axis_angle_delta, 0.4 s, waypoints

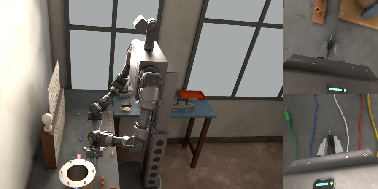R 377 -169 20, 0 -46 -89, -100 1 -1, 22. L 380 319 21, 1 46 -89, 100 -1 0, 22. Base. Camera 401 1463 1317, -20 -83 -52, -98 16 12

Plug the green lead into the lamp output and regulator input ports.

right position: 9.4 -7.5 3.9; rotation: 0.11 0.83 -0.54 0.5
left position: 9.7 -7.6 3.9; rotation: -0.20 0.01 0.98 2.5
base: 0.0 0.0 0.0
